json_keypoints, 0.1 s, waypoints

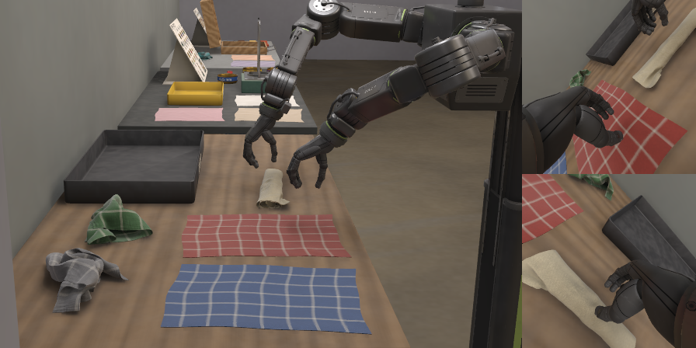R 537 -56 84, -30 0 -95, 95 3 -30, 34, tips 12 16 104, 18 63 105, 4 63 105, -11 63 102, -23 65 92. L 449 201 102, 0 0 -100, -96 26 0, 30, tips 13 -18 105, 17 -61 105, 3 -60 105, -11 -61 102, -23 -62 91. Base. Camera 617 1782 570, -4 -96 -27, -100 3 1
{"right": {"points": [573.0, -56.7, 198.2, 511.4, -57.3, 91.7, 563.1, -55.5, 75.6], "thumb": [12.5, 16.5, 104.3], "index": [17.5, 63.2, 105.3], "middle": [3.6, 63.4, 105.3], "ring": [-10.7, 63.3, 102.5], "little": [-23.3, 65.4, 92.1]}, "left": {"points": [449.1, 201.1, 221.6, 424.8, 207.5, 101.7, 472.9, 194.3, 101.6], "thumb": [12.9, -18.0, 104.7], "index": [17.3, -60.6, 105.0], "middle": [3.3, -60.3, 105.1], "ring": [-10.7, -60.9, 102.4], "little": [-23.5, -62.1, 91.5]}, "base": [0.0, 0.0, 0.000]}

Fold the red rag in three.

{"right": {"points": [571.1, -56.7, 202.5, 511.6, -56.6, 94.8, 564.2, -54.8, 79.7], "thumb": [12.6, 16.5, 104.4], "index": [17.7, 63.7, 104.6], "middle": [3.7, 63.9, 105.4], "ring": [-10.6, 63.2, 102.4], "little": [-23.0, 65.3, 92.1]}, "left": {"points": [449.5, 201.0, 222.1, 425.8, 207.6, 102.2, 472.7, 194.5, 102.1], "thumb": [12.6, -18.4, 104.3], "middle": [3.3, -60.4, 105.0], "ring": [-10.7, -61.0, 102.4], "little": [-23.5, -61.4, 91.5]}, "base": [0.2, 0.1, 0.000]}
